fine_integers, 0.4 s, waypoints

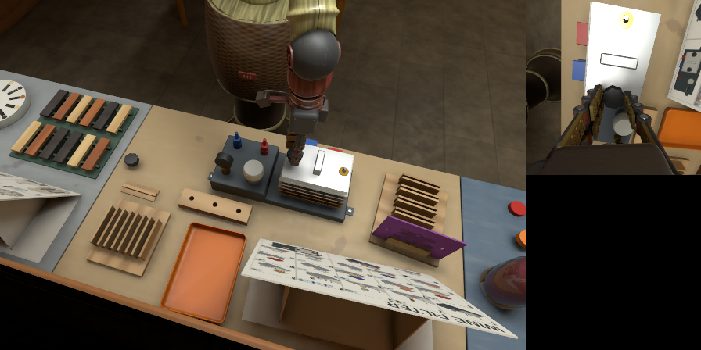R 547 214 161, 0 0 -100, 99 16 0, 35. Base. Camera 983 227 785, -49 -10 -87, -23 97 2
54694,21401,16064,-20399,-23854,27,3494,0,0,0

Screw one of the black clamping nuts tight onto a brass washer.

54714,21410,15999,-29053,-11885,34,0,6,0,-1
